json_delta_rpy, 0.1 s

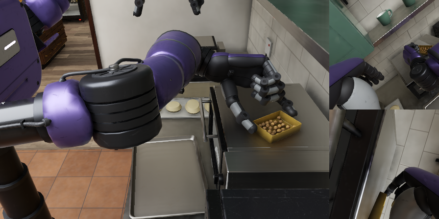R 893 -5 291, 44 -79 -43, 87 49 0, 84, tips 26 6 218, 26 156 220, 11 76 130, -17 70 115, -37 68 104. L 593 300 532, 0 1 -100, -100 0 0, 168, tips 26 19 216, 37 -182 218, 7 -183 219, -22 -184 213, -49 -181 180. Camera 638 -681 774, -6 83 -55, 100 4 -5

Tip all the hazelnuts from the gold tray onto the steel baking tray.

{"right": {"position": {"x": -0.2, "y": -0.6, "z": -2.1}, "grip": 0.47, "thumb": {"thumb_x": 0.0, "thumb_y": 1.8, "thumb_z": 0.0}, "index": {"index_x": -0.1, "index_y": -1.9, "index_z": 0.0}}}
